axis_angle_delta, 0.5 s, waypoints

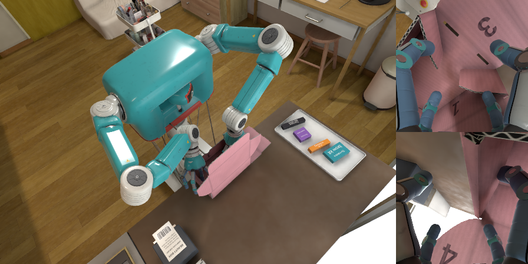R 398 -169 840, 59 -39 -71, 68 71 17, 91, tips 0 -52 123, 58 0 123, 0 52 123, -52 0 123. L 385 53 838, 0 -1 -100, 4 100 -1, 86, tips 0 50 123, 49 0 123, 0 -49 123, -49 0 123. Base. Camera 741 -309 1739, -49 28 -82, 66 74 -14

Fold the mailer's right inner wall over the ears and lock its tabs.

right position: -0.4 -0.7 0.0; rotation: 0.34 -0.25 -0.91 7.7; gripper: 9.2; thumb: 0.0 -0.1 0.0; index: -0.5 0.0 0.1; middle: 0.0 0.1 0.0; ring: 0.0 0.0 0.0
left position: 0.0 0.3 -1.2; rotation: 0.88 0.43 0.18 0.5; gripper: 8.6; thumb: 0.0 0.0 0.0; index: 0.2 0.0 0.1; middle: 0.0 0.0 0.0; ring: -0.6 0.0 0.1
base: 0.1 0.0 0.0
